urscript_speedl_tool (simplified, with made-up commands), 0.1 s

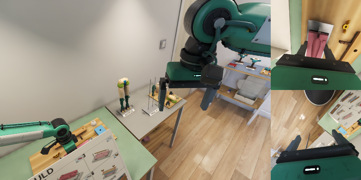R 132 233 260, 0 100 0, -100 0 -2, 110. L -341 685 367, 7 100 -6, -69 9 72, 56. Base. Camera 1479, 0 57 82, 100 0 0

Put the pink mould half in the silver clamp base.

right: speedl(in_tool([0.000, 0.000, 0.000, 0.00, 0.00, 0.00]), a=5)
right: rq_move(0)
left: speedl(in_tool([-0.003, 0.006, 0.008, -0.20, -0.01, 0.02]), a=5)
left: rq_move(152)
set_base([0.000, 0.000, 0.00])
